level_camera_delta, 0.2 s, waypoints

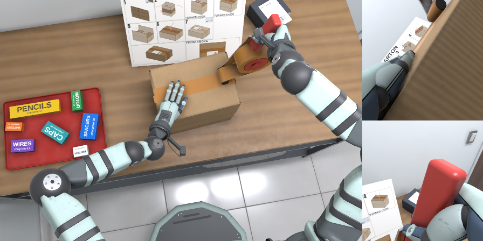R 218 827 460, -50 76 43, 72 8 69, 11, tips 16 23 103, 16 45 104, 3 49 104, -10 44 100. L -15 1076 325, 12 90 42, -27 43 -86, 24, tips 42 -88 62, 23 -121 81, 4 -129 86, -15 -121 82. Base. Camera 1222, 1 97 26, 100 -1 0

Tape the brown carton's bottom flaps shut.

R486503497500500499489t492524490i500490496m501488494r500500500 L498509498495501502485t501500501i500506505m500509509r500503504 B500500500
